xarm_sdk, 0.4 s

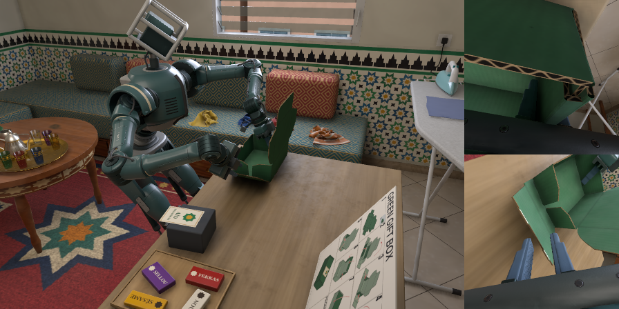R 495 -269 121, 9 70 -70, 22 67 71, 26. L 516 111 24, 49 0 -87, 1 100 0, 13. Base. Camera 892 -1221 725, -35 81 -47, 92 39 -2
right.set_servo_cartesian([494.8, -268.6, 121.4, 134.9, -5.1, 167.3])
right.set_gripper_position(202)
left.set_servo_cartesian([516.3, 110.6, 24.5, 179.9, 29.2, 179.6])
left.set_gripper_position(103)
base.move(0.0, 0.0, 0.0)

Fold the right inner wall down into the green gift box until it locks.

right.set_servo_cartesian([493.8, -295.9, 86.3, 129.1, -12.9, 169.3])
left.set_servo_cartesian([517.0, 111.6, 13.9, 179.3, 29.9, 179.7])
base.move(0.0, 0.1, 0.0)
